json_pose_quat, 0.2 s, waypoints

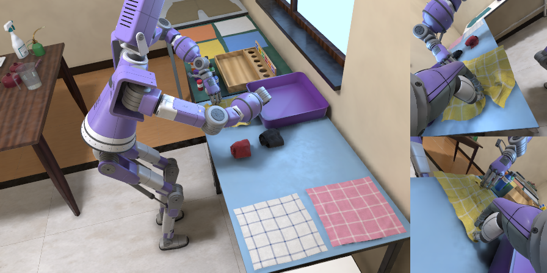R 528 -18 777, -1 1 -100, -37 93 2, 13, tips 15 33 125, 21 60 126, 4 61 126, -12 61 122. L 406 169 785, 5 -6 -100, -24 97 -7, 0, tips 15 -40 124, 21 -54 125, 5 -50 125, -13 -47 121. Base. Camera 203 -1318 1876, 6 75 -66, 97 -20 -13
{"right": {"position": [0.528, -0.018, 0.777], "rotation": [0.005, 0.189, -0.982, -0.008], "gripper": 0.013, "thumb": [0.015, 0.033, 0.125], "index": [0.021, 0.060, 0.126], "middle": [0.004, 0.061, 0.126], "ring": [-0.012, 0.061, 0.122]}, "left": {"position": [0.406, 0.169, 0.785], "rotation": [0.020, -0.121, 0.992, -0.035], "gripper": 0.000, "thumb": [0.015, -0.040, 0.124], "index": [0.021, -0.054, 0.125], "middle": [0.005, -0.050, 0.125], "ring": [-0.013, -0.047, 0.121]}, "base": [0.000, 0.000, 0.000]}

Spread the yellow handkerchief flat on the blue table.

{"right": {"position": [0.529, -0.019, 0.774], "thumb": [0.015, 0.033, 0.124], "index": [0.021, 0.060, 0.125], "middle": [0.004, 0.061, 0.125], "ring": [-0.012, 0.062, 0.122]}, "left": {"position": [0.407, 0.170, 0.783], "thumb": [0.016, -0.052, 0.119], "index": [0.020, -0.047, 0.122], "middle": [0.005, -0.046, 0.123]}}
